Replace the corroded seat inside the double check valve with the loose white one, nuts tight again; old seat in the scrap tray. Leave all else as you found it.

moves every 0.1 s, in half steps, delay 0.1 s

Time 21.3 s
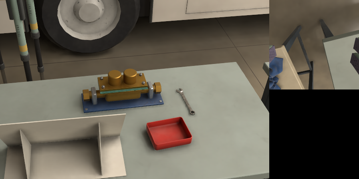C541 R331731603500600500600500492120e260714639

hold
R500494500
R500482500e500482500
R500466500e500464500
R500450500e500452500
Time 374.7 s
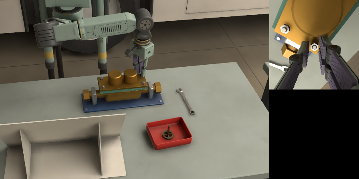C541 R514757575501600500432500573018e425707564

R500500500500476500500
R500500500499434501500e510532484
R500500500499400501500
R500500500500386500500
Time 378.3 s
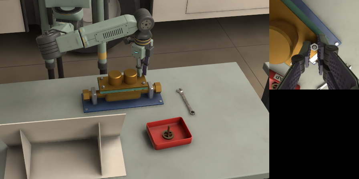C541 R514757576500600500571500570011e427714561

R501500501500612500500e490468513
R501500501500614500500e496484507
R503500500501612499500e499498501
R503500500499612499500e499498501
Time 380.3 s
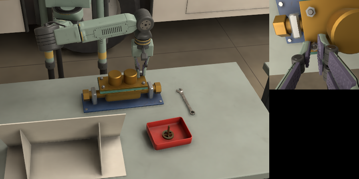C541 R515757576500600500401500511011e426710563

R500500500500610500500e501498501
R500500500500598500500
R500500500500566500500
R500500500500530500510
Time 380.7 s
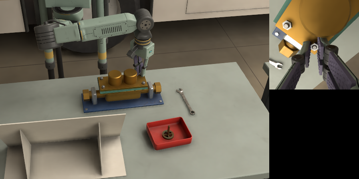C541 R514757576500600500428500570011e425707564

R500500500500510500507
hold
hold
R500500500500492500500
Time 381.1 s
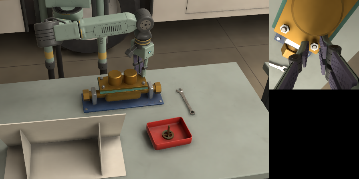C541 R515757576500600500431500573018e425706565

R500500500500456500500
R500500500500414500500e510538481
R500500500500392500500
R501500501500386500500
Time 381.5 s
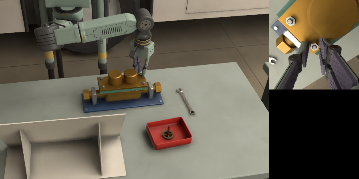C541 R514757576500600500405500531018e427713562

R501500501500388500500e517544483
R499500499499386501500e510526490
R499500499500388500500e504512496
R500500500500386500500e499496501
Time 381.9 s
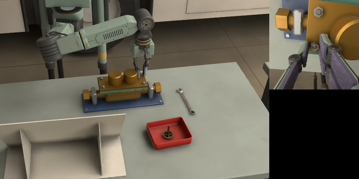C541 R514757576500600500412500453018e428718559

R501500501500386500500e501498501
R500500500500388500500e504504499
R500500500500388500500e501502499
R500500500500388500500e501502499
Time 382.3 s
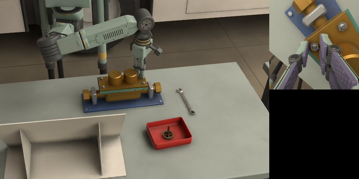C541 R515757576500600500472500404018e429719559

R500500500500386500500e500494503
R499500499500386500500e500502500
R500500500500386500500e496496501
R500500500500386500500
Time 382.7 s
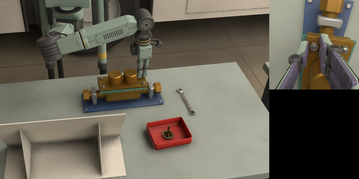C541 R515757576500600500550500413018e429718559

R500500500500386500500e499496501
R500502500500388500500
R500500500500388500500e497492503
R500500500500388500500e500500500
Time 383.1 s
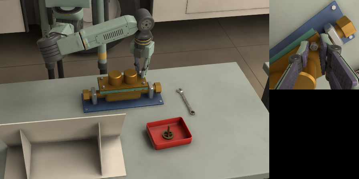C541 R515757576500600500597500476018e429719559

R500498500500388500500e496488504
R500500500500386500500e501504499
R500500500500386500500e500500500
R500500500500388500500e501504499
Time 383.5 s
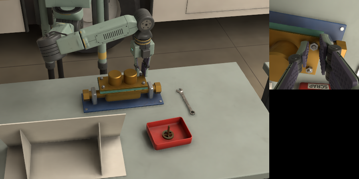C541 R515757576500600500585500553018e429719559

R500500500500386500500e499496501
R500500500500392500489e499496501
R500500500500432500500
R500500500500472500500
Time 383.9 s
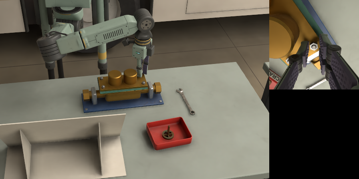C541 R514757576500600500531500595013e428718560

hold
hold
hold
hold
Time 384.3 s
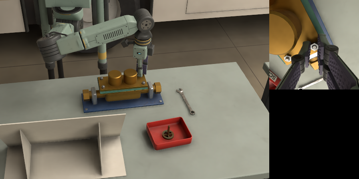C541 R514757575500600500529500596011e429719559

hold
R501500501500544500500
R501500501500590500500
R501500501500612500500
R501500501500612500500
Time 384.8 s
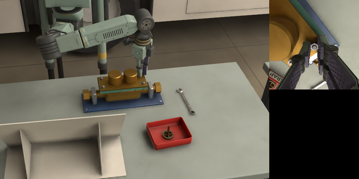C541 R514757576500600500564500577011e427713561

R501500501500614500500e493478510
R501500501499614499500
R503500500499612499500e497498500
R503500500500612500500e500504497
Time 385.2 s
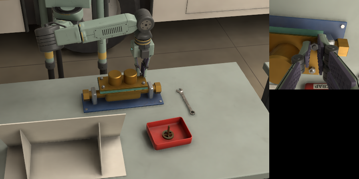C541 R514757576500600500600500507011e426709563

R503500500501614499500e503510494
R503500500499612499500e499498501
R503500500499614499500e499502499
R503500500499614499500e497496503
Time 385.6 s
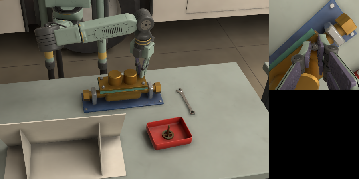C541 R514757576499600500575500434011e426710563

R501500499500614500500e500500500
R501500499500612500500e500506497
R501500499499612499500e499502499
R501500499499614499500e499502499
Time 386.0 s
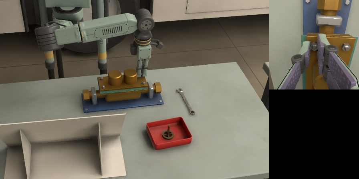C541 R514757576500600500503500400011e426710563

R501500499499614499500e499496501
R501500499500612500500e500500500
R501500499500612500500e500496503
R500500500500614500500e501506499
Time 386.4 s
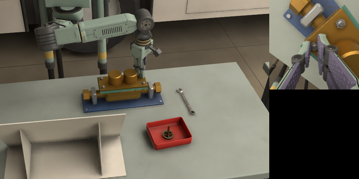C541 R515757576500600500431500428011e426710563

R500500500500614500500e499496501
R500500500500612500500e501502499
R500500500500614500500e500500500
R500500500500614500500e503506497
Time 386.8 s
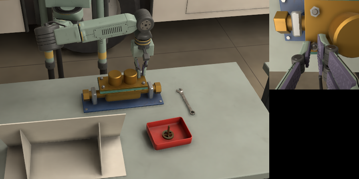C541 R515757576500600500400500501011e426710563

R500500500500610500500
R500500500500598500500e497476511
R500500500500568500500e499486507
R500500500500530500510
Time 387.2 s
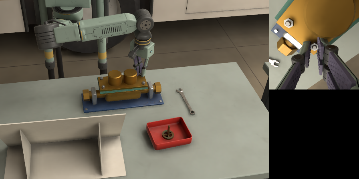C541 R514757576500600500426500568011e425707564

R501500501500510500507e503506497
Re503506497
R500500500
R499500499500492500500
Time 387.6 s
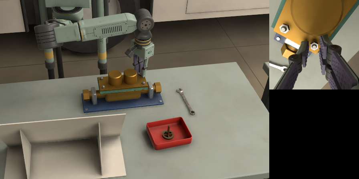C541 R515757576500600500432500573018e426708564

R500500500500454500500
R500500500500414500500
R500500500500390500500e514546480
R500500500500388500500
